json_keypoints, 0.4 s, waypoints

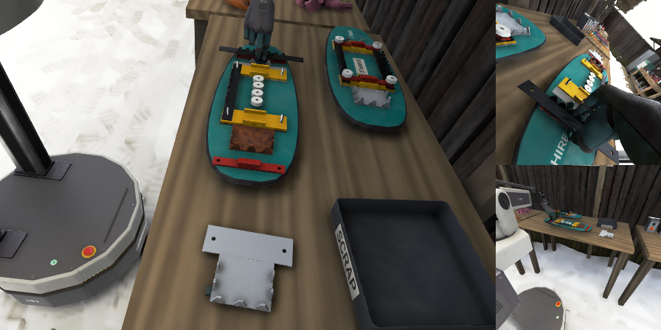R 706 171 907, 0 0 -100, 0 -100 0, 18, tips 16 30 122, 24 63 123, 6 63 123, -8 28 64, -17 31 57. Base. Camera 684 -661 1338, 3 68 -73, 99 7 10
{"arm": {"points": [705.7, 171.1, 1027.1, 705.6, 190.0, 907.0, 705.6, 151.9, 907.1], "thumb": [16.1, 29.7, 121.9], "index": [23.7, 62.8, 122.9], "middle": [6.2, 62.9, 123.0], "ring": [-7.8, 28.4, 64.1], "little": [-17.2, 30.9, 56.6]}, "base": [0.0, 0.0, 0.000]}

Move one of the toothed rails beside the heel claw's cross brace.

{"arm": {"points": [705.6, 171.2, 1027.1, 705.5, 193.4, 907.0, 705.5, 148.5, 907.1], "thumb": [15.8, 26.1, 122.1], "index": [23.9, 67.3, 123.1], "middle": [7.4, 67.6, 123.0], "ring": [-7.7, 28.4, 63.3], "little": [-16.5, 30.9, 56.6]}}
